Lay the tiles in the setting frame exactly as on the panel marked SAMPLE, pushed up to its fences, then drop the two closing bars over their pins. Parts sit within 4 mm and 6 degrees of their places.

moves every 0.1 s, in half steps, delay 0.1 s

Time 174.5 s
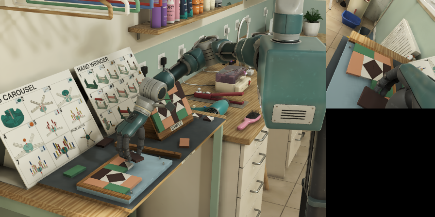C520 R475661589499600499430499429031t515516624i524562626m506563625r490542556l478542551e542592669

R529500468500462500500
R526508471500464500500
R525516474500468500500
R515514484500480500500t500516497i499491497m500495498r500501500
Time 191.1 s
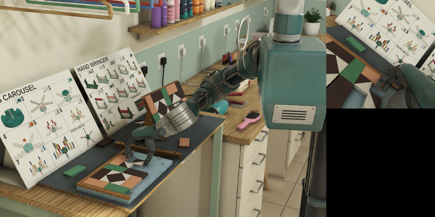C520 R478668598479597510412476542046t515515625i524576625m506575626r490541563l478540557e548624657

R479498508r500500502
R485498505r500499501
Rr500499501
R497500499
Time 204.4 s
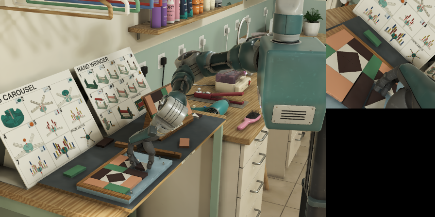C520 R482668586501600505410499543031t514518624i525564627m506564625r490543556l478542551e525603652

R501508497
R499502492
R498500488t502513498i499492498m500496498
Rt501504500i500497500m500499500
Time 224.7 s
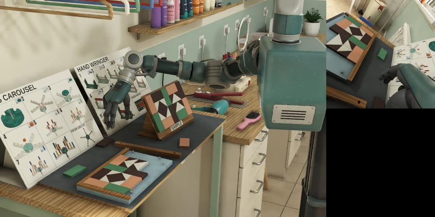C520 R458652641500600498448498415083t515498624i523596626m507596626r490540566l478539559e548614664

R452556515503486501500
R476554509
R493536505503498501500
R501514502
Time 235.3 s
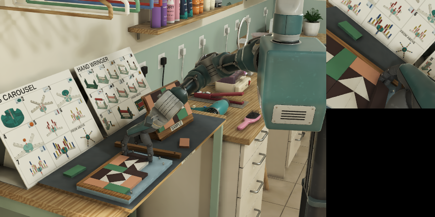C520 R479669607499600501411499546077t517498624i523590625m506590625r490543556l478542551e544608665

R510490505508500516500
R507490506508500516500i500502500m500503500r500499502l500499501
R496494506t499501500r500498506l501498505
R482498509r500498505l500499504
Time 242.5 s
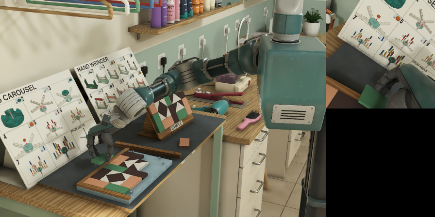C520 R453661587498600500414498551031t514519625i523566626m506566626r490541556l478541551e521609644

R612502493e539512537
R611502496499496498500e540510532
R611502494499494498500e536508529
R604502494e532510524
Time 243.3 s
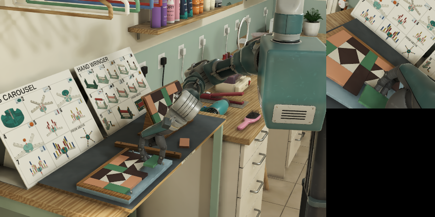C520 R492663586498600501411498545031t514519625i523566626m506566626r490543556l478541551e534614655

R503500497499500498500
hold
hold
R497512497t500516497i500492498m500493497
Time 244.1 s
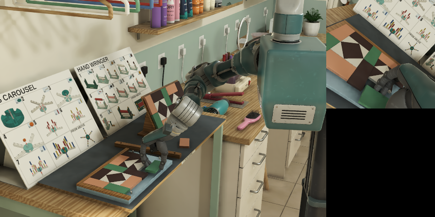C520 R492668585499600501411499545031t513520625i524565626m506566625r490543556l478541551e535616654

hold
R501502496
R499500492t501512498i499494498m500494498
Rt500504499i500498499m500498499
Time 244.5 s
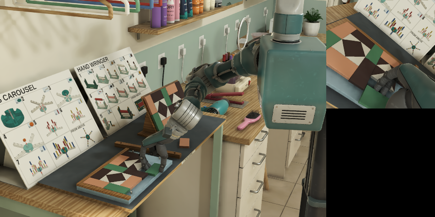C520 R492669585499600501411499545031t513520625i524565626m506566625r490543556l478541551e536617654

R504500494t500499500i500501500m500501500
R507500495i500502500m500502500
R507500495501500502500t501499500i500502500m500502500
R508498499507500512500t501498500i500502500m500502500
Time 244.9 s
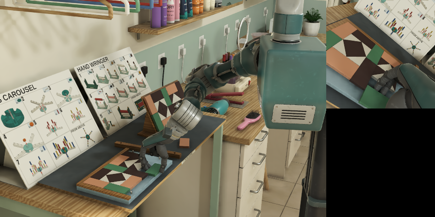C520 R492669585499600501411499545034t513518625i524567626m506567625r490543556l478541551e535617653

R511494502513500523500t501495500i500507500m500507500r500499501l500499501e499506496
R513492502515500529500t501497500i500508500m500507500r500499502l501498503e497508492
R510490503514500527500t501500500r500498506l500498505
R498494505509500518500t501503500r500499504
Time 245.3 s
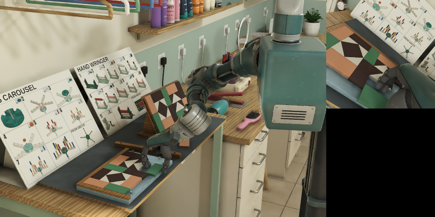C520 R493668585486599507412484544044t514514625i524573626m506573625r490542557l478540552e535619652

R484498508t501504500i499500500r500497504
R474500510r500498503l501500502
R474500510r500499503
R479500508r500500502l501500502
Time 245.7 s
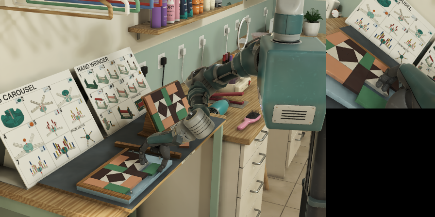C520 R490668587478597511413476543046t514515625i524575626m506575625r490539562l478539556e535618652

R483500506t501509499r500500502l500500502
R487502505t502513499r500500502
Rt502516499r500501501l500500502
Rt503520499r500501501
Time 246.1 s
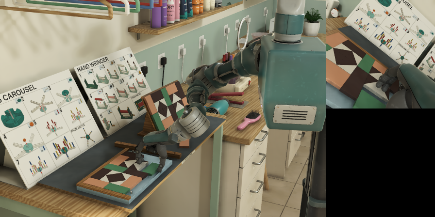C520 R488668588479597511413477543054t513506625i523575626m506575625r490539565l479539559e535617653

Rt503523498
Rt503525498
Rt504527497
Rt504528497
Rt504530496
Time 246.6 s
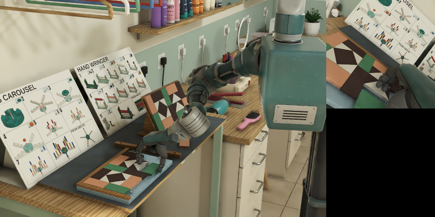C520 R489668588480597510413477543053t514507625i523575626m506575625r490540566l479539560e535617653

Rt504531495
Rt505528495
Rt505524495
hold
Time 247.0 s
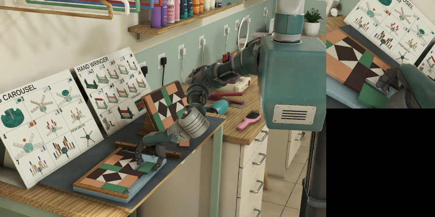C520 R488668589479597511413476543035t515525624i523575626m506575625r490540566l479539560e535618653

Rt501499500
Rt498484504
Rt497480504
hold
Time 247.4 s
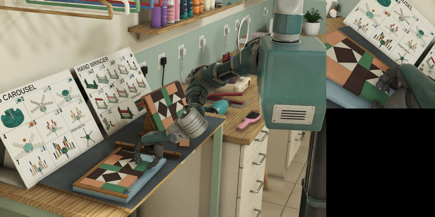C520 R487668589478597511413476543031t517529623i523575626m506575625r490540566l479539560e535617653

Rt499492501
R505496496
R511490494
R516476503499498498500
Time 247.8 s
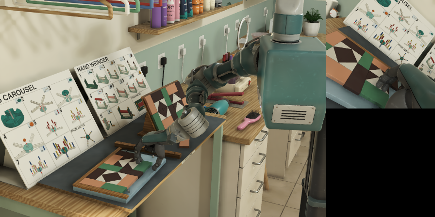C520 R487667588478597511413476543041t515519624i523575626m506575625r490540566l479539560e535617653

R520460518499496496500e514468531
R529464549497490492500t500497500i500503500m500502500e545446565
R541482579495484487500e586426590
R552496596494482483500m500502500
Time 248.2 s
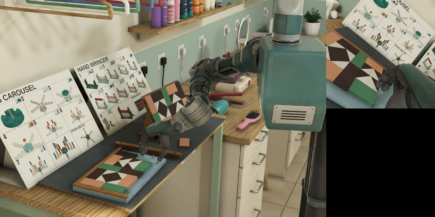C520 R492661595482598509410480539044t515517625i523576626m506576625r490540566l479539560e539612659

R557498598493482481500
R554498595493480481500
R551498594493480481500
R552498596495480487500
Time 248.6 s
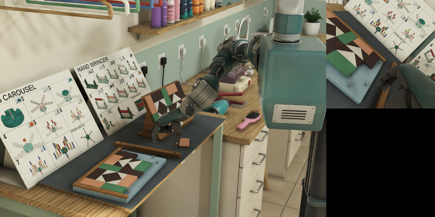C520 R503661615494600502404494527047t515516625i523578626m506578626r490540566l479539560e565595677

R554498595498480494500
R556498595499480498500
R553500593500482500500
R543508578500486500500
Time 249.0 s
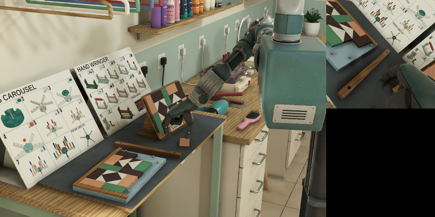C520 R515661635499600500401499514047t515516625i523578626m506578626r490540566l479539560e593577680

R531518555500488500500
R517518530
hold
hold
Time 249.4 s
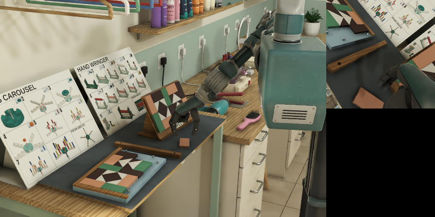C520 R520664646499600500400499507047t515516625i523578626m506578626r490540566l479539560e604568677

hold
hold
R501520497
R499540498
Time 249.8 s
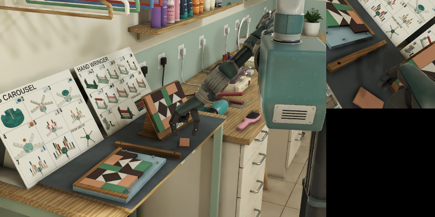C520 R520664646499600500400499507047t515516625i523578626m506578626r490540566l479539560e604568677

R499544498
R499534498
R501522497
R501516497
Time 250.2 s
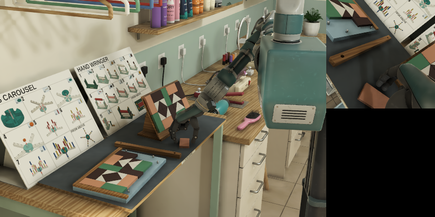C520 R520672646499600500400499507047t515516625i523578626m506578626r490540566l479539560e600572678

hold
R502508499t500501500
hold
hold
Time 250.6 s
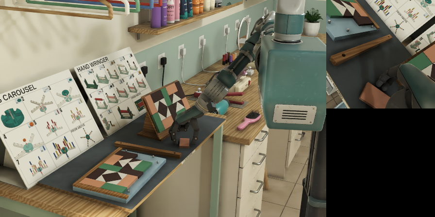C520 R520673646499600500400499507047t514516624i523578626m506578625r490540566l479539560e599573679

Rt501505500i500495500m500495500
hold
Ri500495500m500495500
Ri500495500m500494500
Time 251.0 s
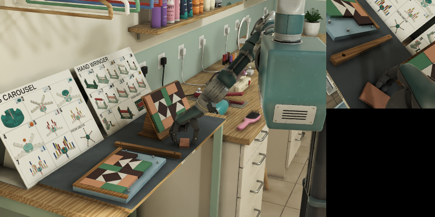C520 R520673646499600500400499507043t515516624i523574626m506575626r490540566l479539560e599573679

Ri500495500m500495500
Rt500501500i500494500m500494500
Rt501500500i500494500m500494500
Ri500494500m500494500
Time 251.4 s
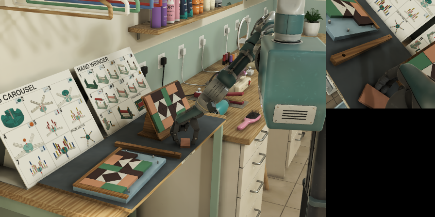C520 R520673646499600500400499507038t515516624i523568626m506571626r490540566l479539560e599573679

Rt500501500i500494499m500494499
Ri500493499m500494499
R504508499500502500500i500499499m500494499
Rm500495500
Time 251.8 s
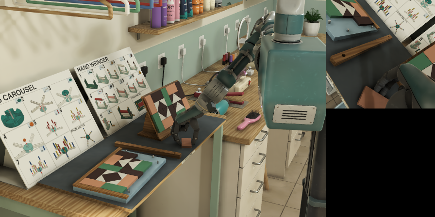C520 R520673646499600500400499507033t515515624i524563626m506565625r490540566l479539560e599573679

Rt501504500i500498500m500499500
Rt501509500i499495499m500497499r500500499l500500498
Rt501514499i499493499m499496498r500500497l501500497
Rt502515498i499492498m499495498
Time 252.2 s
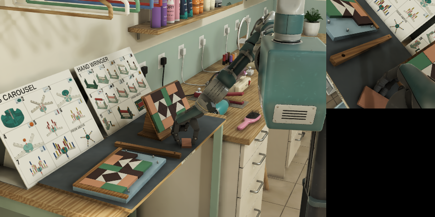C520 R520673646499600500400499507032t514516624i524563625m507564625r490540566l479539559e599573679

Rt502516498i499491498m499493498r500500497l501501497
Rr500500497
Rl500500498
Rr500500497l500500498
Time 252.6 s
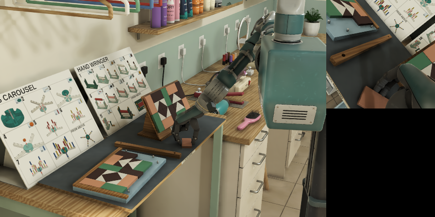C520 R520673646499600500400499507031t514516624i524562626m506563625r491540562l479540556e599573679

R500508500
R500498500r500500497l500501498
R500482500
R493458492501494502500m500494497r499501498l500501498e526484495
R485438478501482502500e525482493
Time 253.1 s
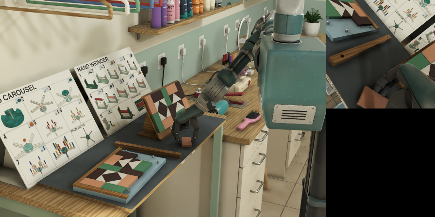C520 R520671646499600500400499507031t515517624i524562626m506563626r491540558l479541553e600572678

R475440462501472502500
R469462456501466502500r500501499l500501499
R464484454500462500500
R464496454500460500500
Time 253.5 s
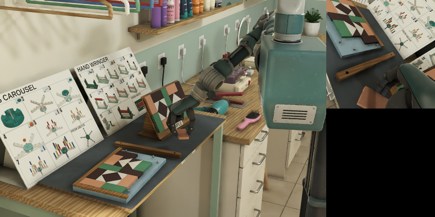C520 R515661639498600500401498487031t515517624i524562626m506563625r490541557l478542552e601570678

R463500452500460500500t501516497m500494498r500502499
R465500451500462500500
R465498451500462500500
R466498453501462502500
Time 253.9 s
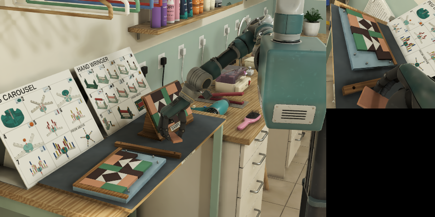C520 R507661630499600499408499460031t515517624i524562626m506564625r490543556l478542551e592576680

R466498453501460502500
R466500453501460502500
R465498451500460500500
R465500451500462500500
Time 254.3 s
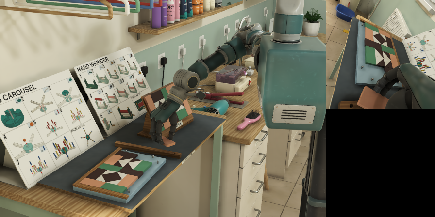C520 R500661620499600499423498436031t514517624i524562626m506564625r490543556l478542551e583583680

R466498453499462503500
R469498456494464507500
R475498460487468511500
R478500468481470513500
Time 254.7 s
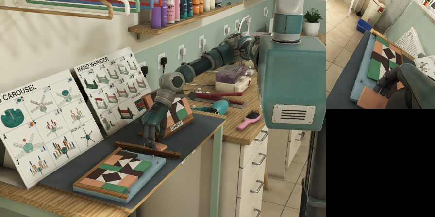C520 R492661611497600495442495419031t514517624i524562626m506564625r490543556l478542551e571591678

R479502472480472514500
R480506473479476512500
R485508478482482509500
R493504488491490505500
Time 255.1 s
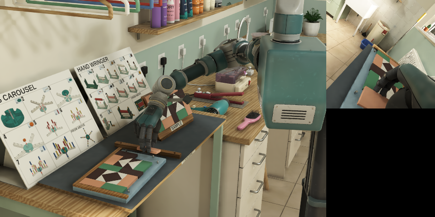C520 R487662605491597480459478412031t514517624i524562626m506564625r490543556l478542551e567596677

hold
hold
hold
R499510498500508500500
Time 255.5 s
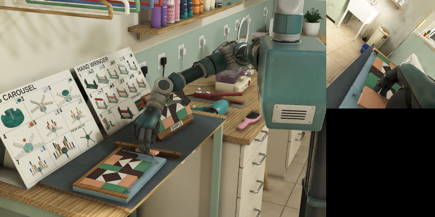C520 R487662604490597477462475411031t514517624i524562626m506564625r490543556l478542551e566598676

R500522500500514500500
R502526499500512500500
R502522499
R501514497
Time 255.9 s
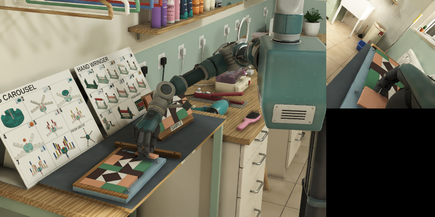C520 R486666605489597478456475414031t514517624i524562626m506564625r490543556l478542551e567599676

R501506497
R501502497
R499502498t501511499i499493498m500495498
Rt500504500i500498500m500498500
R500502500t500499500i500501500m500501500
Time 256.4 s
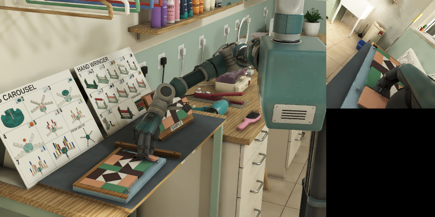C520 R486668605488597478455475414031t515517624i524563626m507564625r490543556l478542551e566599676

R501502502t499499500i500501500
R503502503t499498500i500501500m500502500
Rt499496500i500502500m500502500
R503502501t499493500i499506499m500507499r500499501l500499501
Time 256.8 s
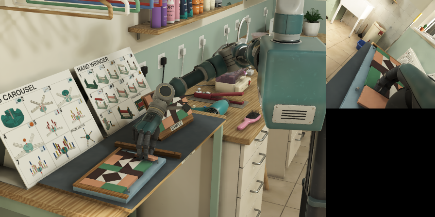C520 R486668605489597478455475414034t515517624i524565626m507566626r490543556l478542551e566599676

R497500497i500513498m500510499r500499502l500500503
R491500493t500493500i499510499m500508499r500498506l501498505
R490500489t499494500i500505500m500504500r500499504l500499503
R493502488r500497504l501498505
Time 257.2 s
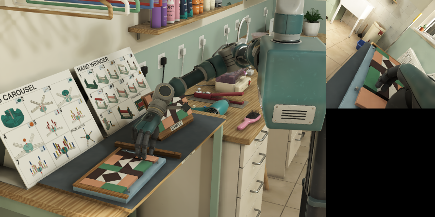C520 R485667605489597478455475414048t516512624i524576625m507575625r490542558l478541554e566600675

R497502491r500498503
Rt498501500r500499503l501499503
Rr500500502l500500502
Rt498503500r500500502
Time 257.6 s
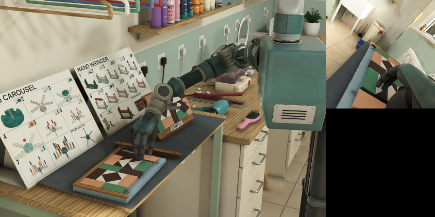C520 R484667604489597478455476414052t516508624i524576626m507576625r490539564l479539559e564600675

Rt498504500r500501502
hold
Rt498504500
R500500489
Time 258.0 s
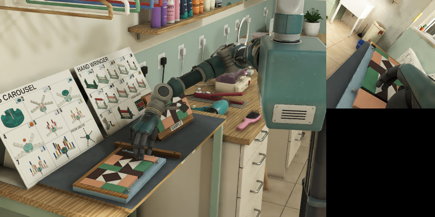C520 R484667604489597478455475414050t515511624i524576626m507576625r490540566l479539560e564600675

R496500482
R496500482t500502501
hold
R502500495
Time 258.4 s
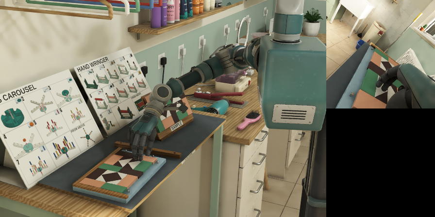C520 R483667602489597478455475414051t514510624i524576626m507576625r490540566l479539560e563601674

Rt501505500
Rt501506500
hold
Rt502506499
Rt502507499
hold
Rt502507500
Rt502507500
Rt502508500
R505498502e504488505
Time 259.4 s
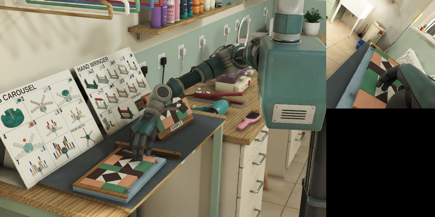C520 R483667602488597478455475414050t514511624i524576626m507576625r490540566l479539560e563601674

R510492516e514484508
R511468517t502507500
R509440507t501505500i500498500m500499500
R505412502501504497500t500499500i500495500m500495500
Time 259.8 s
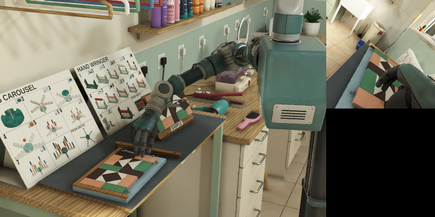C520 R485663605488597478456475414042t516518624i524576626m507576625r490540566l479539560e565598676

R501392504504508492500t499497500i500495500
R501386515508512486500i500494500m500495500
R501386525510518481500t499501500i500499500m499500500
R502398542511522477500t500507499i500498499m500499499r500500499l500500499
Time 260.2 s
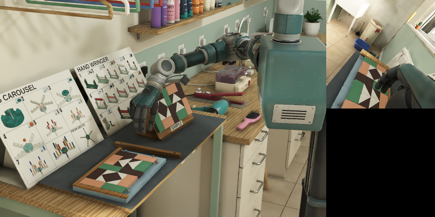C520 R485642607493598482449481416038t515516624i524569626m507570625r490540566l479539560e568590678

R501410555510526475500t500504500i500499500m500497500r499500500l501500500
R503430571508528476500t500505500m500497500
R506446585506530481500t500503501r500500501
R507466600502534489500t500504500
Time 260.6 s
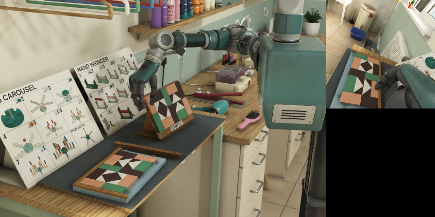C520 R485625620507599488432496427031t515522624i524568625m506568625r490540566l479539560e570584679

R509482607501536496500i500498500m500498500
R510494614500538500500t500501500i500499500m500500501
R510498615500538500500t500501500
R510500615502538499500i500501500m500501500
